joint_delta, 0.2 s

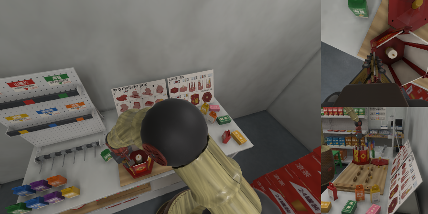R joints -46 5 38 104 0 33 5, 356 340 144, 0 0 -100, 66 -75 0, 2. Torso joints 256. Camera 53 187 945, 66 -7 -75, -11 -99 0

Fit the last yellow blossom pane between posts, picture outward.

R500500500500501501499516
